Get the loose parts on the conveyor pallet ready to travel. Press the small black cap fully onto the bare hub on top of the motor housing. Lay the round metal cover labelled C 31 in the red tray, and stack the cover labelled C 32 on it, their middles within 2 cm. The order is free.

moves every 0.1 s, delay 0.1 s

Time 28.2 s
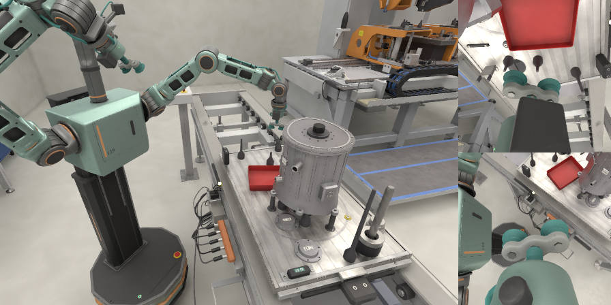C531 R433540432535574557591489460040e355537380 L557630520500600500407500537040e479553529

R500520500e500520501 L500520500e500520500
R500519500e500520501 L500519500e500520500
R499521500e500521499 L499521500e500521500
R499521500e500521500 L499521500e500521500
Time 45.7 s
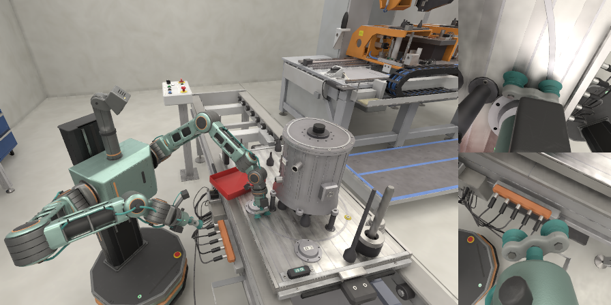C531 R467677419556572542576476439040e372633361 L536706454512594467405500468040e476618517

L494502510500517501500
L495501510500518501500
L496501509500517500500
L497501505500511500500
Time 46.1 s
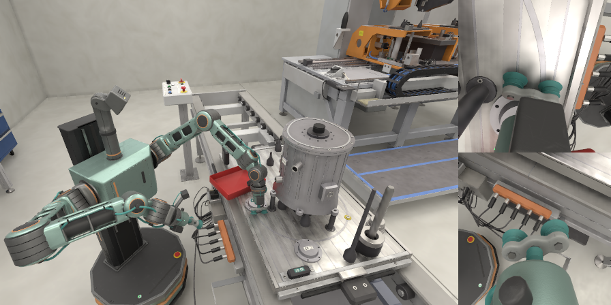C531 R467677419556572542576476439040e372633361 L533706458502594465400500494040e477617520

hold
hold
R517505514502499501500 L499501504500506500500
R533511528504498502500 L497501506500511500500
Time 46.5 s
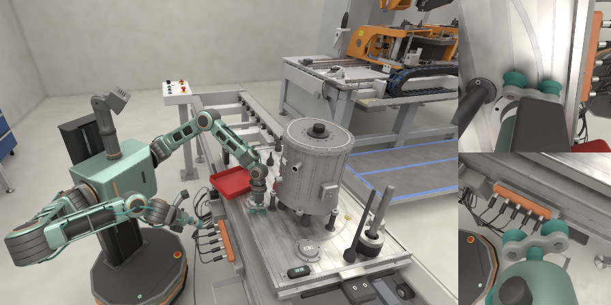C531 R467677419556572542576476439040e372633361 L532706460499594465400500504040e477617520

R541514533505498503500e546510519 L499497502500508500500
R540513533505499502500e544513521 L499490496500504500500
R538512532505498501500 L495477495500507500500
R538511532506498501500 L492466501500511499500
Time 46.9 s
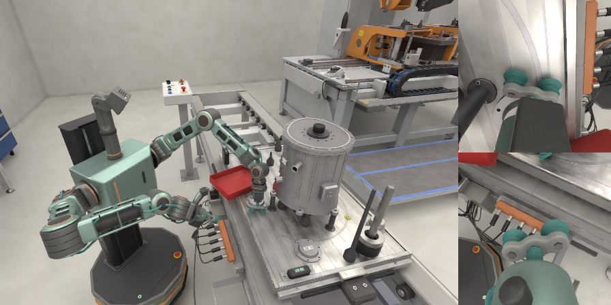C531 R483682431552571548578483440040e391636369 L531704460495594466401500515040e476617521

R539512533506498502500 L490468518500511495500
R539512534505498502500 L490476533500511492500
R538512533505499501500 L495484543499511490500
R537512532505499501500 L503490547499510489500
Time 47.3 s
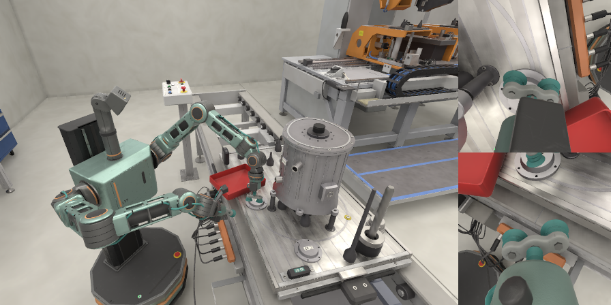C531 R500688445548569555581491442040e408641382 L527692467496594467405507531040e469607525

R534513528505498501500 L514494545500509490500
R530512525504498501500 L521495539501509491500
R527511522504499501500 L523495533501509491500
R523511519504500500500 L521496527501507492500
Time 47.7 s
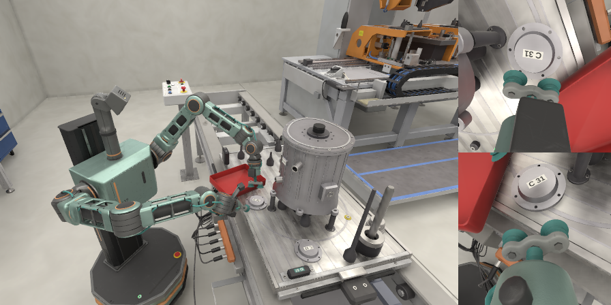C531 R515693457544566561583497444040e421648397 L533688486506594465413522544040e465602533

R518512515503500500500 L513498516
R514512512502499500500 L504500504500501499500
R508508506 L500500499
R502502502
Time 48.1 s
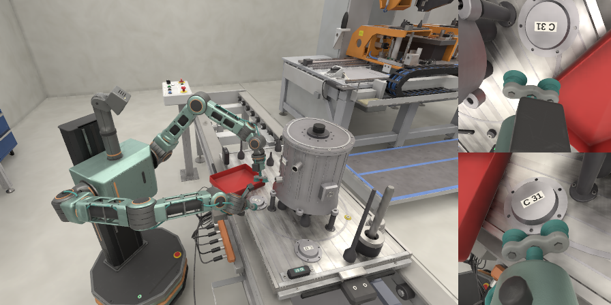C531 R524698464543563565583500445040e427655408 L539687494510593465418527550040e466602536

hold
hold
R501500500 L502504498505500503500
L504508496510501506500
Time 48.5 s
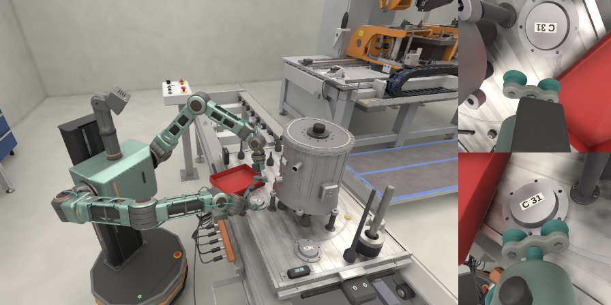C531 R524699464543563565583500445040e428655409 L538687493510593465418527550040e466602536

L505510495512501507500
R501500500 L505510495512500507500
R501499501 L505510495511501507500
R501499501 L505512496510501507500
